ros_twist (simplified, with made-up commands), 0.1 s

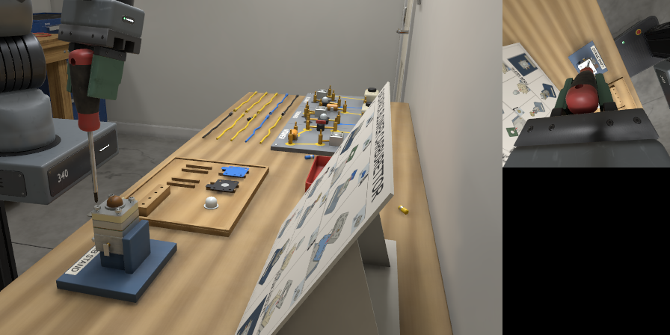R 392 -275 1093, -12 -26 -96, -91 42 0, 32. Base. Camera 707 -832 1221, -18 92 -36, 98 20 1

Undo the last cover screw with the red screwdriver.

twist: {linear: {x: 0.020, y: -0.023, z: -0.002}, angular: {x: 0.03, y: 0.05, z: -2.21}}
gripper: {position: 0.000}
cmd_vel: {linear: {x: 0.000, y: 0.000}, angular: {z: 0.00}}
